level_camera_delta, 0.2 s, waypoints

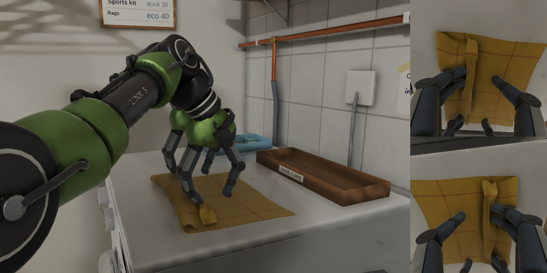R 9 216 526, 0 100 0, -93 0 -36, 44, tips 0 -31 146, 12 30 146, -12 30 147. L -32 212 646, 0 100 0, 93 0 36, 44, tips 0 31 146, 12 -30 146, -12 -30 146. Base. Camera 257, 0 21 98, 100 1 0

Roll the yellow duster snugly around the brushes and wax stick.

R514505506500500500499t500500499i500500500m500500500 L511511504500500500501t500500500i500499500m500500500 B500500500
